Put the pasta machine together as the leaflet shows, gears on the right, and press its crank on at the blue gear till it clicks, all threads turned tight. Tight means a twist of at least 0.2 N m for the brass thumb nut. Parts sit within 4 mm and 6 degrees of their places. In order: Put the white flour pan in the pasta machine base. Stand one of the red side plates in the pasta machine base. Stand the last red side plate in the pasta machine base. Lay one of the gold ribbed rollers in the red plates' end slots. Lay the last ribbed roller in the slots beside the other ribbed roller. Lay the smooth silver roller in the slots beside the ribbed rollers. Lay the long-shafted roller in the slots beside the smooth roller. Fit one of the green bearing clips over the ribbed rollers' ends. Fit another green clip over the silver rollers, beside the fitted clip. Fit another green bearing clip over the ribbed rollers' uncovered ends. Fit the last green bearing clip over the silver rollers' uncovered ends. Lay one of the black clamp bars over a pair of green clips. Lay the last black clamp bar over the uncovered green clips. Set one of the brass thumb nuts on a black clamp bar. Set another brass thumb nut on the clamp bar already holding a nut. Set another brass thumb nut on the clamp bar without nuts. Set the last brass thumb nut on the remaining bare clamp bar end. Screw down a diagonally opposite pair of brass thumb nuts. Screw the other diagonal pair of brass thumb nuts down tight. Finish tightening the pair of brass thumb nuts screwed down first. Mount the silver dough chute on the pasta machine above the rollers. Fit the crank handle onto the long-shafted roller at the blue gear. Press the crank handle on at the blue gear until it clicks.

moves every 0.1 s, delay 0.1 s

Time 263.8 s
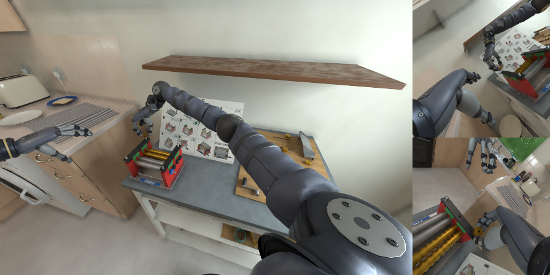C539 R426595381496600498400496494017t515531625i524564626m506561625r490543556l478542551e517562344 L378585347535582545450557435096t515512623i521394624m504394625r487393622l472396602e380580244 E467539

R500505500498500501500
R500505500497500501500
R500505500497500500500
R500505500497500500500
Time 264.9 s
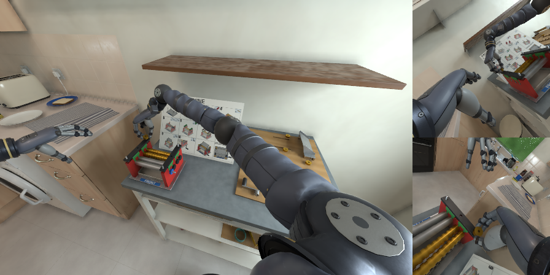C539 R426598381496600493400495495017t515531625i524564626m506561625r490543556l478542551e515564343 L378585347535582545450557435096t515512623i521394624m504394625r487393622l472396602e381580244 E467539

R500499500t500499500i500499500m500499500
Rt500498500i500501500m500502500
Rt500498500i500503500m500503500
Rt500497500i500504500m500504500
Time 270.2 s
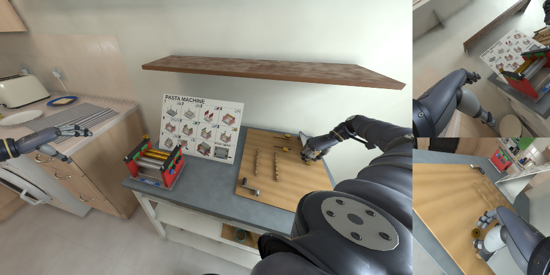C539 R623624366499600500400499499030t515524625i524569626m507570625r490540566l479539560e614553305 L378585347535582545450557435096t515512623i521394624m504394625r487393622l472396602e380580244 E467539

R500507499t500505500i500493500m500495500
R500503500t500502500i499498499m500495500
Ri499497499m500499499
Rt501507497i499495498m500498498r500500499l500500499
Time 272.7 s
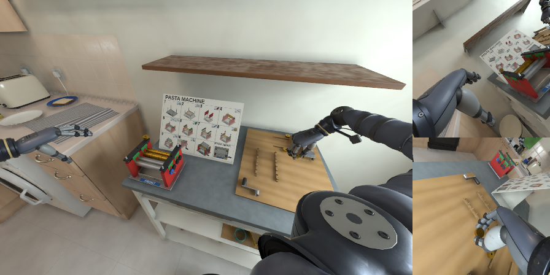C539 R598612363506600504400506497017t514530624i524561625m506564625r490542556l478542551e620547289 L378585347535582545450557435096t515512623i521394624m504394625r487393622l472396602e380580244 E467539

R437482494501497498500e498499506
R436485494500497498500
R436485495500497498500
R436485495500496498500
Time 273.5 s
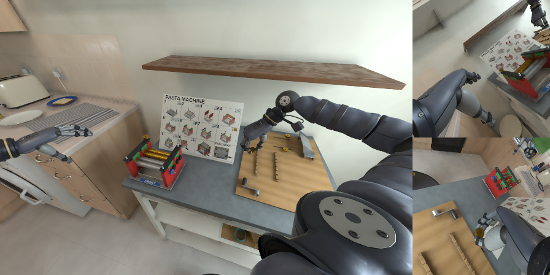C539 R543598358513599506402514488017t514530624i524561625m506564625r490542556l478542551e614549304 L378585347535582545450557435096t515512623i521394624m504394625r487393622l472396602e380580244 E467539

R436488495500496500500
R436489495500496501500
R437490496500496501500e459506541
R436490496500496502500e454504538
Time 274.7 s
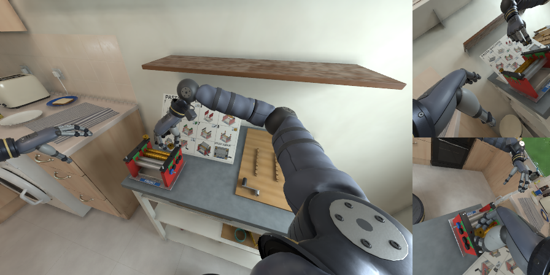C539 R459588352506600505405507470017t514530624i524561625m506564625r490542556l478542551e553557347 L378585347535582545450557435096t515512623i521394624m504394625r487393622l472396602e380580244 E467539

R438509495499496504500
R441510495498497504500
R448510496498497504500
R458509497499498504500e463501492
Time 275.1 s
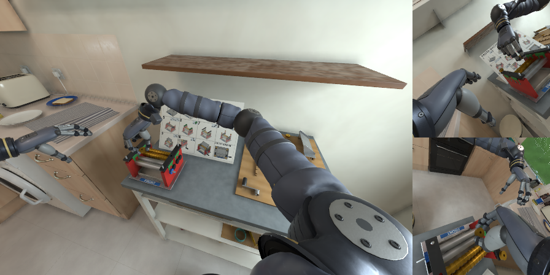C539 R432591349501600502407502464017t514530624i524561625m506564625r490542556l478542551e528560346 L378584347535582545450557435096t515512623i521394624m504394625r487393622l472396602e380580244 E467539

R471507498500499503500e475500493
R481504499500499502500
R491502500500499502500
hold
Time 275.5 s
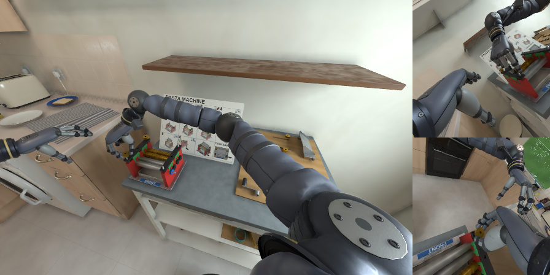C539 R417595348498600500408498461017t514530624i524561625m506564625r490542556l478542551e515561343 L378585347535582545450557435096t515512623i521394624m504394625r487393622l472396602e381580244 E467539

hold
hold
hold
hold
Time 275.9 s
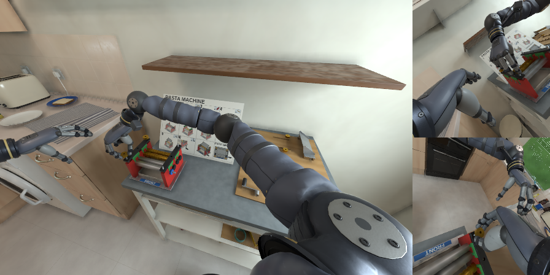C539 R416595348497600500408497461017t514530624i524561625m506564625r490542556l478542551e515562343 L378585347535582545450557435096t515512623i521394624m504394625r487393622l472396602e380580244 E467539

R500503500
R501506501499500499500
R501507501
R500506500499500499500
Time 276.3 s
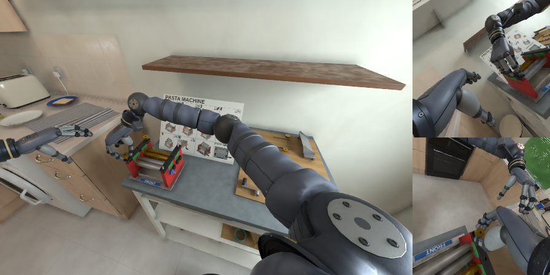C539 R417597348498600500408498461017t514530624i524561625m506564625r490542556l478542551e515562343 L378585347535582545450557435096t515512623i521394624m504394625r487393622l472396602e380580244 E467539

R500504500
hold
hold
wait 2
R500500500499500500500t501507498i499496499m500497499
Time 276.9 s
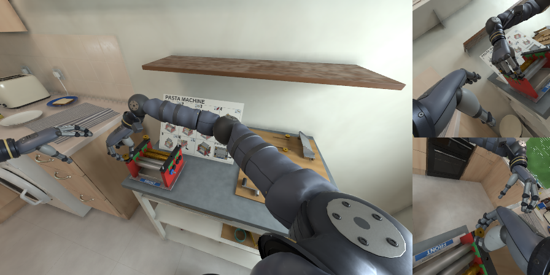C539 R417598348498600499408498461017t514530624i524561625m506564625r490542556l478542551e514563343 L378585347535582545450557435096t515512623i521394624m504394625r487393622l472396602e380580244 E467539

Rt500499500i500499500m500499500
Rt500499500i500501500m500501500
R501499500501500500500t500498500i500503500m500503500
Rt500497500i500504500m500504500
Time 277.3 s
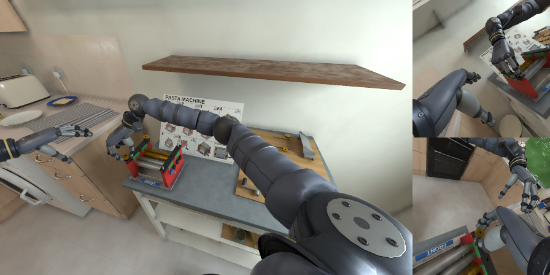C539 R417598348498600498408498461021t514528624i524562626m506565625r490542556l478542551e514563343 L378585347535582545450557435096t515512623i521394624m504394625r487393622l472396602e381580244 E467539

Rt500496500i500507500m500505500r500499502l500499501
R500500500m500502500r500497503l500498504
Rt501499500i500503500m500501500r500499506l500499503
R500499500r500499504l501499506
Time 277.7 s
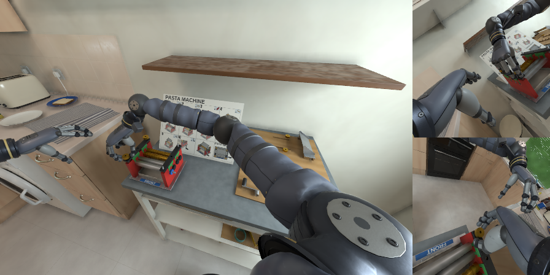C539 R417598348498600499408498461030t514524624i524569626m506569625r490540559l478540554e514563343 L378585347535582545450557435096t515512623i521394624m504394625r487393622l472396602e380580244 E467539

R500493500r500500503
R501487500r500500502
R506486501500501501500r500500502
R513488502499503502500r500500502l500500501
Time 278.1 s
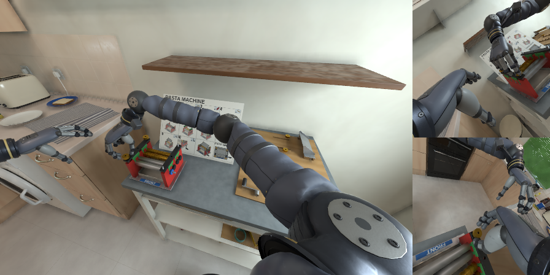C539 R417595348498600499408498461030t515525624i524569626m506569625r490540563l479539559e514562343 L378585347535582545450557435096t515512623i521394624m504394625r487393622l472396602e381580244 E467539

R524491505499505503500r500500502
R536493507498507504500r500500502
R548493510498510505500e559503509
R557493511498511506500e568502505
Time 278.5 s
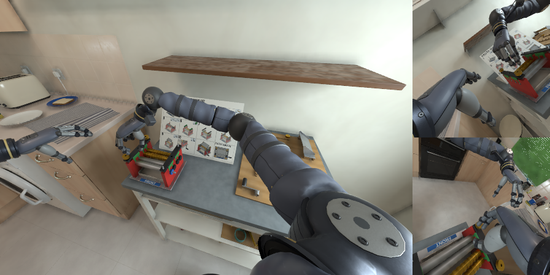C539 R429591351492600498405492470030t515525624i524569626m506569625r490540566l479539559e527562346 L378585347535582545450557435096t515512623i521394624m504394625r487393622l472396602e381580244 E467539

R561494511498512506500
R562495512498512505500
R563496512498512505500
R562496512499512505500
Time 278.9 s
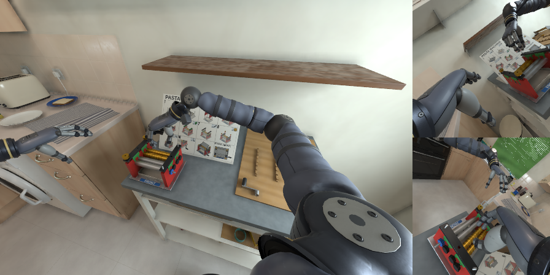C539 R455588356483599498402483488030t515525624i524569626m506569625r490540566l479539559e557564345 L378585347535582545450557435096t515512623i521394624m504394625r487393622l472396602e380580244 E467539

R562496512499513505500
R562497512500513505500e564487467
R563498512501513505500
R562499513501513504500
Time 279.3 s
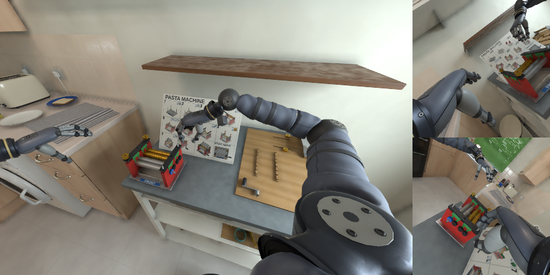C539 R482586361475597502404475507030t515525624i524569626m506569625r490540566l479539559e587561334 L378585347535582545450557435096t515512623i521394624m504394625r487393622l472396602e380580244 E467539

R562500513501514503500
R561500513501515503500
R561500514502515503500
R561501515502514502500
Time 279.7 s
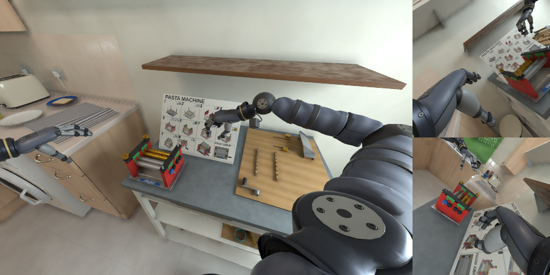C539 R509586367471595510409469528030t515525624i524569626m506569625r490540566l479539559e608552314 L378585347535582545450557435096t515512623i521394624m504394625r487393622l472396602e380580244 E467539

R561501516502514502500
R560502517502515501500
R559502519502515501500
R558502520502514500500
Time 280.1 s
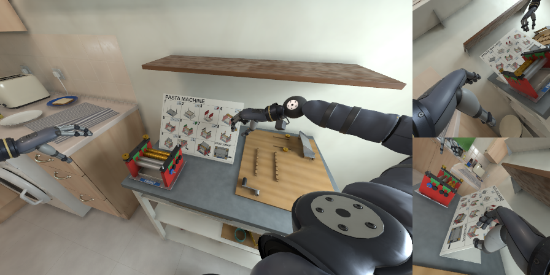C539 R536587375471594520418465546030t515525624i524569626m506569625r490540566l479539559e617543295 L378585347535582545450557435096t515512623i521394624m504394625r487393622l472396602e380580244 E467539

R558502522501514499500
R558503523501514499500
R557505524500514499500
R556507525499514498500
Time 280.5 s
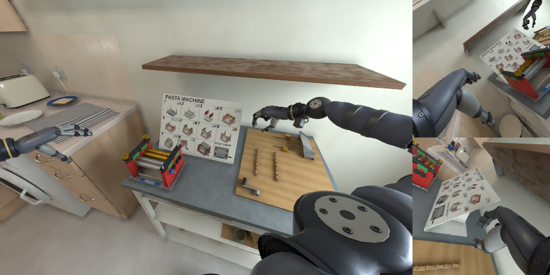C539 R562588385477593527430464561030t515525624i524569626m506569625r490540566l479539559e620542287 L378585347535582545450557435096t515512623i521394624m504394625r487393622l472396602e380580244 E467539

R555510526498514497500
R554513527497515497500
R552517528496515496500
R550522529494515496500
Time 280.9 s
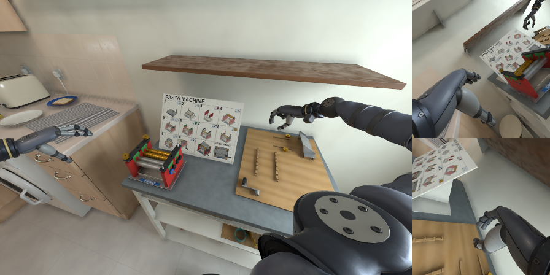C539 R586593397486595528444469577030t515525624i524569626m506569625r490540566l479539559e620543288 L378585347535582545450557435096t515512623i521394624m504394625r487393622l472396602e380580244 E467539

R547528529492515496500
R544532529491516496500
R541536529489516497500
R538536528489515497500
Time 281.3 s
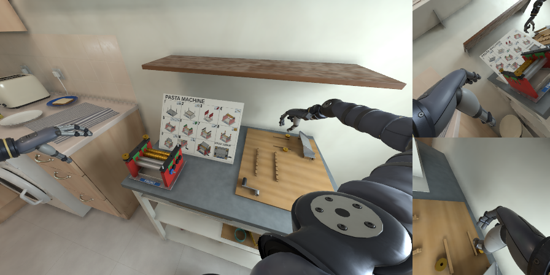C539 R607605409496598517461482591030t515525624i524569626m506569625r490540566l479539559e616546300 L378585347535582545450557435096t515512623i521394624m504394625r487393622l472396602e380580244 E467539

R531533525490512498500
R525529520491510498500
R518521514493508498500
R511514509496505499500
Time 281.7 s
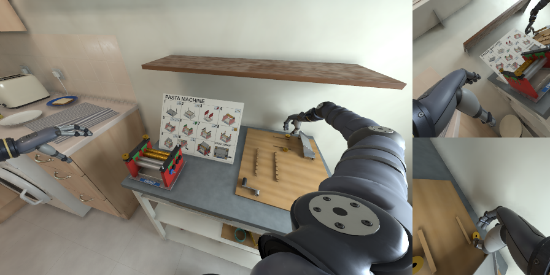C539 R620619418499600503477497597030t515525624i524569626m506569625r490540566l479539559e604557318 L378585347535582545450557435096t515512623i521394624m504394625r487393622l472396602e380580244 E467539

R504507504498503499500
hold
R500500500
hold
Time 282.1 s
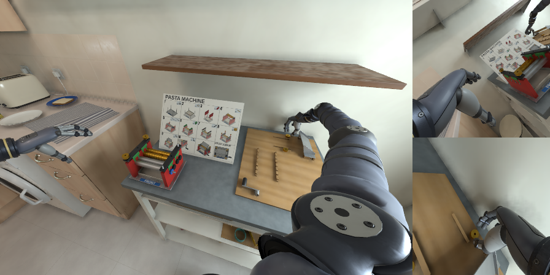C539 R622621419500600500481500598030t515525624i524569626m506569625r490540566l479539559e598561325 L378585347535582545450557435096t515512623i521394624m504394625r487393622l472396602e380580244 E467539

hold
hold
hold
R499505500
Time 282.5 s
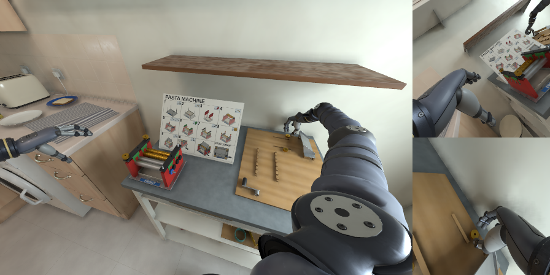C539 R622621419500600500481500598030t515525624i524569626m506569625r490540566l479539559e598561325 L378585347535582545450557435096t515512623i521394624m504394625r487393622l472396602e380580244 E467539

R499512500t500504500i500494499m500496500
R499515500
R500513500t500504500i500494500m500495500
R499507500t500499500i500496500m500495500
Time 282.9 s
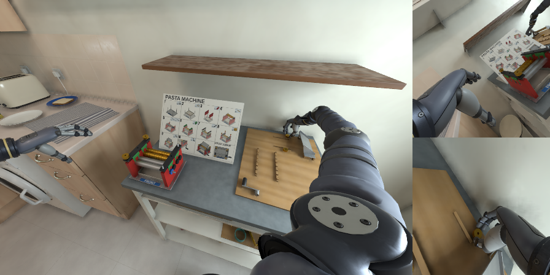C539 R622626419500600500481500598023t515528624i524564625m506566625r490540566l479539559e596563326 L378585347535582545450557435096t515512623i521394624m504394625r487393622l472396602e380580244 E467539

Ri500496500m500495500
R500501499t501503499i499499499m500499499
Rt502509498i499498499m500498498r500501498l500500498
R500501499t503514496i499495498m500495497r500500497l501500497
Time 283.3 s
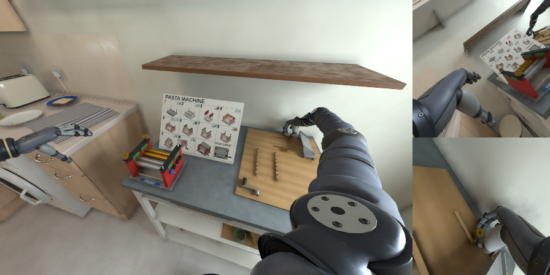C539 R622627419500600500481500598020t514529624i524562625m506564625r490540566l479539559e596564326 L378585347535582545450557435096t515512623i521394624m504394625r487393622l472396602e380580244 E467539

Rt502511498i499495499m500495498r500500497
Rt501507499i499496499m500496499r500500497l501501497
Rr500500497
Rt501509497i499495498m499495498r500500497l500500498
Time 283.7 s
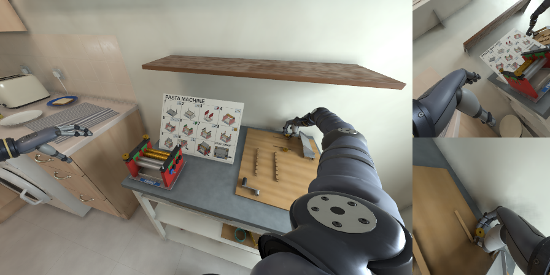C539 R622627419500600500481500598018t515530624i524562625m506564625r490540562l479540555e596564327 L378585347535582545450557435096t515512623i521394624m504394625r487393622l472396602e380580244 E467539

Rt502511497m499494498r500500497l500500498
Rt502512497l500500498
Rt501507498i499496499m500496498r500501497l500501498
Rl500501498
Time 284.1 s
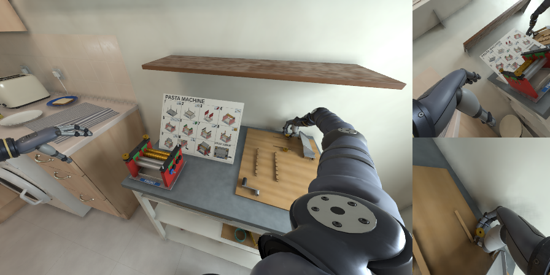C539 R622627419500600500481500598018t515530624i524562625m506564625r490540559l479540553e596564327 L378585347535582545450557435096t515512623i521394624m504394625r487393622l472396602e380580244 E467539

hold
Ri500496499m500496499r499501499l500501499
R500497500
R500490500
R497480499501499500500r500502499
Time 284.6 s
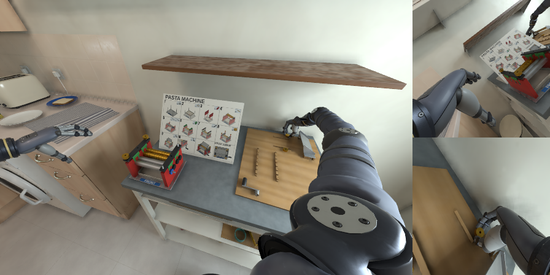C539 R622627419500600500481500598019t515530624i524563625m506564625r490542556l478542551e596564326 L378585347535582545450557435096t515512623i521394624m504394625r487393622l472396602e380580244 E467539

R493471497502497500500
R485467493505495499500
R476467489507493498500
R467468485509491498500
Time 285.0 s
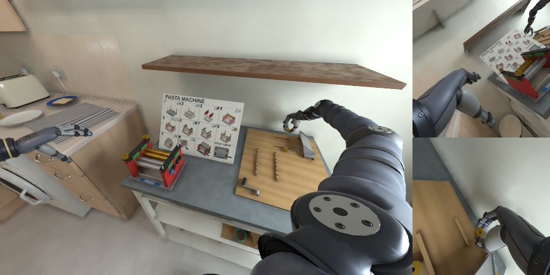C539 R617615418502600505476496597018t515530624i524563625m506564625r490543556l478542551e604557319 L378585347535582545450557435096t515512623i521394624m504394625r487393622l472396602e380580244 E467539

R458469479510489498500
R452471473510488499500t500509498i499495499m500495498e522481461
R450475469509488500500t500511498m500494498e517484463
R450479467507488501500t500512497i499494498
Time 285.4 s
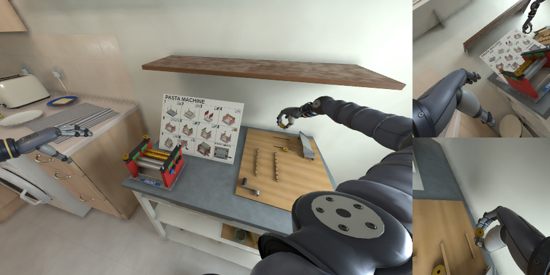C539 R599602409503598520460482590018t515530624i524562625m506564625r490543556l478542551e615547302 L378585347535582545450557435096t515512623i521394624m504394625r487393622l472396602e380580244 E467539

R450483465503489501500
R450484466501490502500t501513496i499493498m500492497
R449485466500490501500
R448486467499490500500
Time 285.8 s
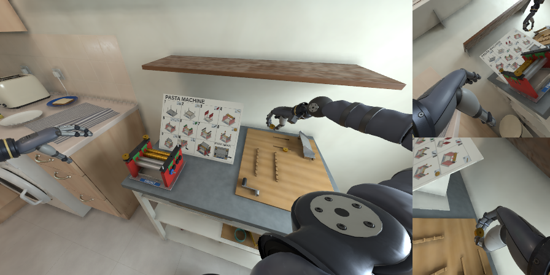C539 R574593392498597526445477581018t514530624i524562625m506564625r490543556l478542551e619539288 L378585347535582545450557435096t515512623i521394624m504394625r487393622l472396602e380580244 E467539

R446486470497490500500
R445487473496489499500
R443488476496489498500
R442490479496489498500
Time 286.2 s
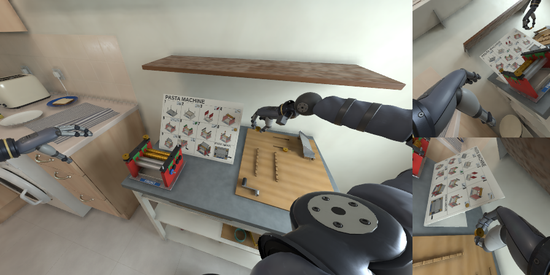C539 R554588381497597522434481573017t514530624i524561625m506564625r490543556l478542551e619537289 L378585347535582545450557435096t515512623i521394624m504394625r487393622l472396602e380580244 E467539

R441492482496489498500
R440494484496489498500t502512497i499495499m500493498
R439497488496489499500t502509498i499496499m500495498
R439500491496488499500
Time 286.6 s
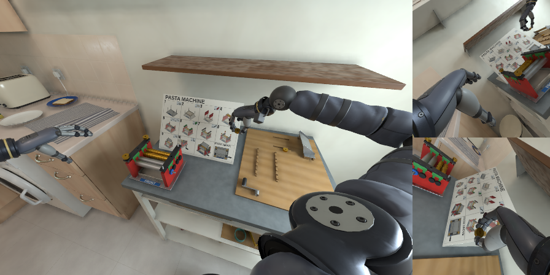C539 R528585373497599516423488562018t514530624i524562625m506564625r490543556l478542551e614543302 L378585347535582545450557435096t515512623i521394624m504394625r487393622l472396602e380580244 E467539

R438503493496488499500
R438505494496489499500e453536550
R438508494496489498500e449529545
R439510495497489498500
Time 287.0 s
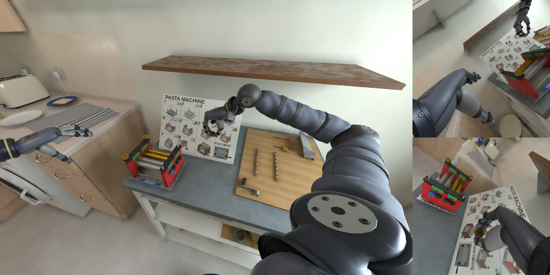C539 R501587370497600509413493549018t515530624i524562625m506564625r490543556l478542551e598560324 L378585347534582545450557435096t515512623i521394624m504394625r487393622l472396602e380580244 E467539

R440512496497490499500
R444513496497491499500
R453513496498492499500t501511497i499495498m499494498
R463510497499493499500t501513496i499494498
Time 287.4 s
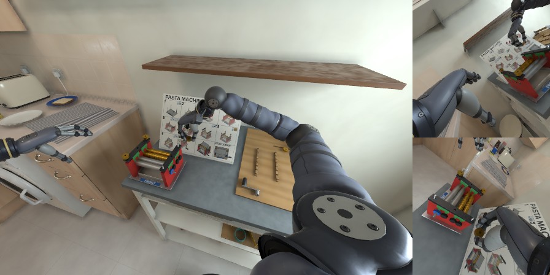C539 R476592368499600503407498535018t515530624i524562625m506564625r490543556l478542551e575569339 L378585347535582545450557435096t515512623i521394624m504394625r487393622l472396602e380580244 E467539

R474507497499495500500t502514496m500493498
R484504498499497500500t502513497m500494498
R493502499t501509498i499496499m500495498
R498500500
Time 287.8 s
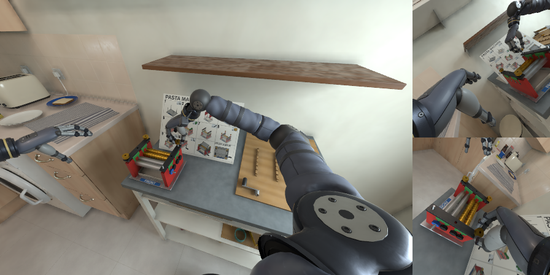C539 R465595367500600501404499529018t515530624i524562625m506564625r490543556l478542551e563572343 L378585347535582545450557435096t515512623i521394624m504394625r487393622l472396602e380580244 E467539

hold
hold
hold
R500502500
R500505500500500499500
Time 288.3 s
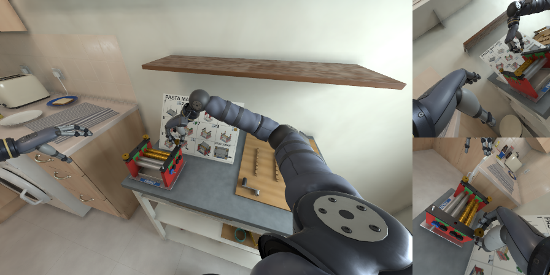C539 R465595367499600501404499529018t515530624i524562625m506564625r490543556l478542551e562572343 L378585347535582545450557435096t515512623i521394624m504394625r487393622l472396602e380580244 E467539

R501506500
R500506500500500499500
R500504500
hold
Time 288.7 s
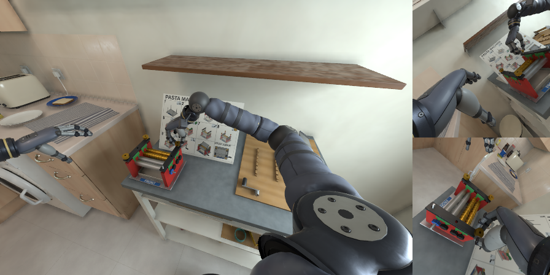C539 R465598367501600501404501529018t515530624i524562625m506563625r490543556l478542551e562572343 L378585347535582545450557435096t515512623i521394624m504394625r487393622l472396602e380580244 E467539

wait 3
Rt500505499i500498500m500498500
R500500500499500500500t500499500i500499500m500499500
R500499500t500498500i500501500m500501500
R500499500501500500500t500497500i500503500m500503500
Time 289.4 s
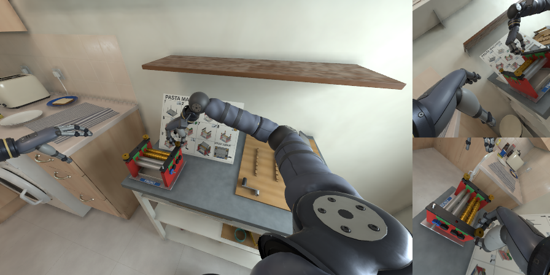C539 R465597367501600500404501529020t515528624i524562626m506564626r490543556l478542551e562573343 L378585347535582545450557435096t515512623i521394624m504394625r487393622l472396602e380580244 E467539

Rt500497500i500504500m500504500
Rt500497500i500504500
R500500499i500504500m500502500r500499502l500499501
Rr500498506l501498505
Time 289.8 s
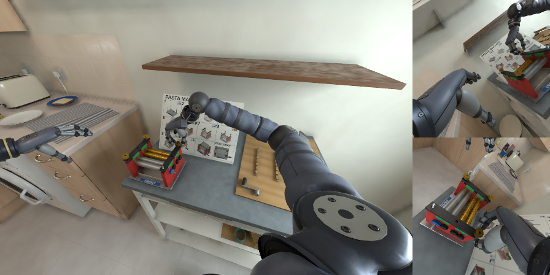C539 R465597367501600502404500529028t515525624i524568626m506568626r490543556l478542551e562572343 L378585347535582545450557435096t515512623i521394624m504394625r487393622l472396602e380580244 E467539

Rm500501500r500499504l500499504
R500500500r500497504l501498504
R500496500r500498504l501498503
R500490500l501499503
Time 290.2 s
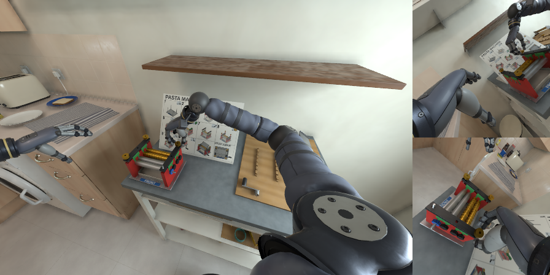C539 R465597367501600502404500529030t515524624i524569626m506569626r490539563l479539557e562572343 L378585347535582545450557435096t515512623i521394624m504394625r487393622l472396602e380580244 E467539

R503486499i500501500m500501500r500500502
R508487499499499501500r500500502l500500501
R518489499499498502500l500500501
R530492498498496504500r500501501
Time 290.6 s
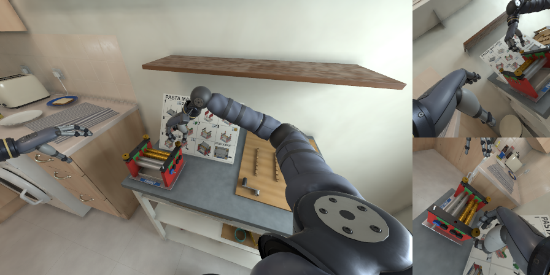C539 R468592367500600501404500528031t515524624i524570626m506570626r490539565l479538559e563571343 L378585347535582545450557435096t515512623i521394624m504394625r487393622l472396602e381580244 E467539

R543495498497495505500
R554499498496494505500e554491476
R560502497496494505500e559484469
R563505497497495504500e557480464
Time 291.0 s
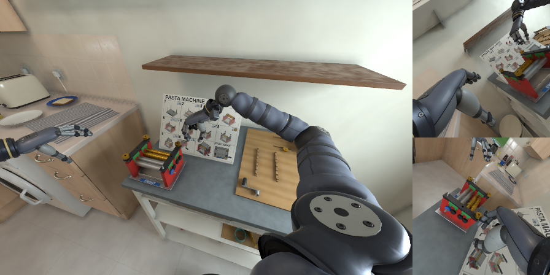C539 R491591365492600496402493520031t515524624i524570626m506570626r490540566l479539559e587567332 L378585347535582545450557435096t515512623i521394624m504394625r487393622l472396602e380580244 E467539

R564508497497496503500
R564510498497496502500
R563511500498497501500
R563512501498497500500
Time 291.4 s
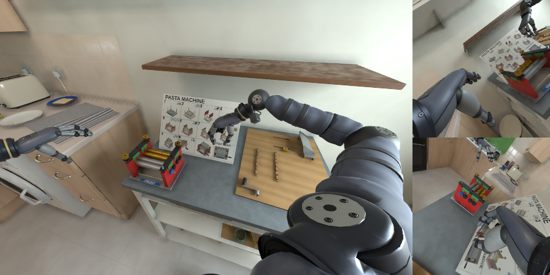C539 R515594365489599493402490515031t515524624i524570626m506570626r490540566l479539559e603558319 L378585347535582545450557435096t515512623i521394624m504394625r487393622l472396602e380580244 E467539

R563513502
R562513504499498499500
R561514508499498498500
R561515512498498497500
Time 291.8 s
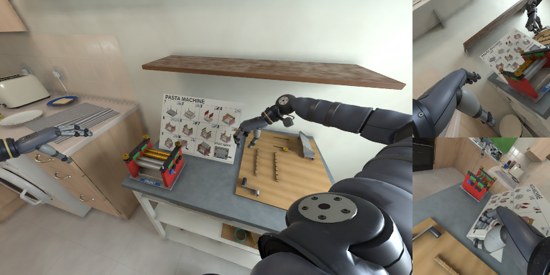C539 R542600366489599491401491513031t515524624i524570626m506570626r490540566l479539559e613543306 L378585347535582545450557435096t515512623i521394624m504394625r487393622l472396602e380580244 E467539

R559517516499498496500
R557518519499498496500
R556519522500498496500
R556520524501498496500
